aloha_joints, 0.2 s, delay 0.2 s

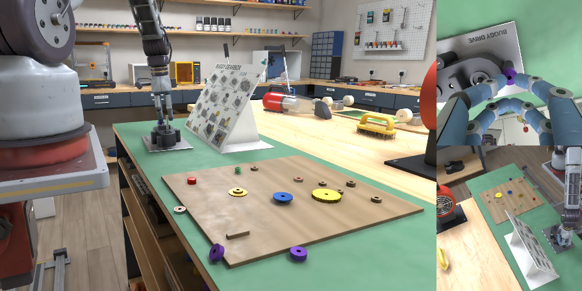R joints -58 50 87 -6 40 -11, 574 542 79, 9 0 -100, 28 96 3, 8, tips 18 -10 147, 18 14 147, -18 5 145, -18 -5 145. Torso joints 520. Base. Camera 288 -566 289, 39 88 -27, 91 -41 0
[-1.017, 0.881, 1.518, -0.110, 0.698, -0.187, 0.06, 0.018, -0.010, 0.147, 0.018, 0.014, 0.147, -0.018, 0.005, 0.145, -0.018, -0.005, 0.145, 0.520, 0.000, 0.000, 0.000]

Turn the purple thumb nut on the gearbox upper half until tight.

[-1.026, 0.894, 1.497, -0.111, 0.786, 0.732, 0.00, 0.019, 0.010, 0.137, 0.018, -0.013, 0.133, -0.018, -0.017, 0.132, -0.018, 0.018, 0.131, 0.520, 0.000, 0.000, 0.000]
